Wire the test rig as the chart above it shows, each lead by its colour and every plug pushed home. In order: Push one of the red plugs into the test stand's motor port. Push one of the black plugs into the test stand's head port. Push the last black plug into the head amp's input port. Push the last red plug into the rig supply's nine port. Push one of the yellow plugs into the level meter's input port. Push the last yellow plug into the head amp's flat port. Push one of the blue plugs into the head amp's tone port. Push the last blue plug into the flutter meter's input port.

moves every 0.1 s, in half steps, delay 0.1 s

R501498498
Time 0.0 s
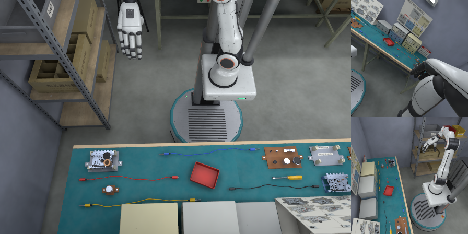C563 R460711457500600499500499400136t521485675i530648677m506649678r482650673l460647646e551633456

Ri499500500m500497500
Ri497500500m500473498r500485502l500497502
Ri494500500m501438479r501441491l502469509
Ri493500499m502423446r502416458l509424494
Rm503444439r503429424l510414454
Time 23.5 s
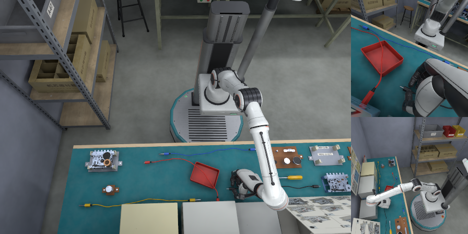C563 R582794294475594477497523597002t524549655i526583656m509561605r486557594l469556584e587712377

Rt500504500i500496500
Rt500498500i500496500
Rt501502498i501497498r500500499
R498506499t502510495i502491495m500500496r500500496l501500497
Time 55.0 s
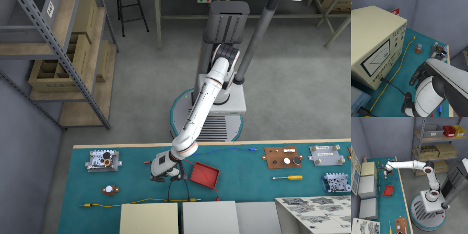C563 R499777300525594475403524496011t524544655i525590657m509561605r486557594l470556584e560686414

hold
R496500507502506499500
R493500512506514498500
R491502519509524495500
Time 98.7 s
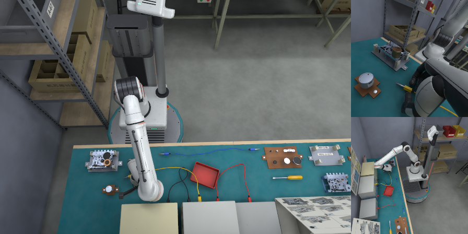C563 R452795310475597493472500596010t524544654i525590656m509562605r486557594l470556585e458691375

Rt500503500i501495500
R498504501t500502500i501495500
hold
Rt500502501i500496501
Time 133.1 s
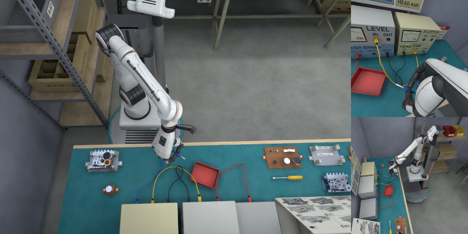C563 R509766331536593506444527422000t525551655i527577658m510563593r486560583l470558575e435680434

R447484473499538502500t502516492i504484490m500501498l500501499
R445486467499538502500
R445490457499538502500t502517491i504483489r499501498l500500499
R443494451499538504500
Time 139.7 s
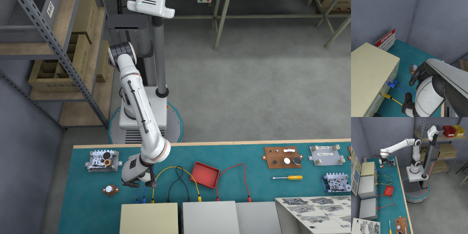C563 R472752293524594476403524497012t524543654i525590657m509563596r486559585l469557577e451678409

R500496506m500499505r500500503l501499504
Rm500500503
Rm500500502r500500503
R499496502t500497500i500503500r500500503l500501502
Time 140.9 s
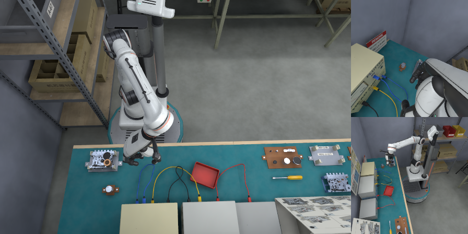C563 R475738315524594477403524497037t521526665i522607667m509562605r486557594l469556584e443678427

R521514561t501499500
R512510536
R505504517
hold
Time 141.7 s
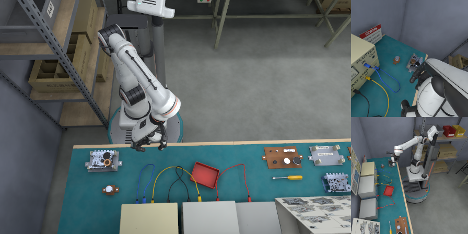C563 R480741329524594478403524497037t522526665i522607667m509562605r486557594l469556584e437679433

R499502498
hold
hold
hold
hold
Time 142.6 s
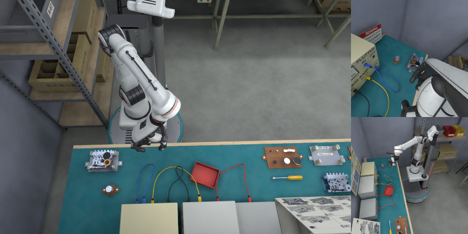C563 R481741329524594478403524497037t522526665i522607667m509562605r486557594l469556584e437679433

hold
hold
hold
hold
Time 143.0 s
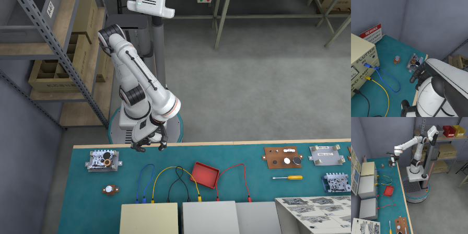C563 R481741329524594478403524497037t522526665i522607667m509562605r486557594l469556584e437679433

done
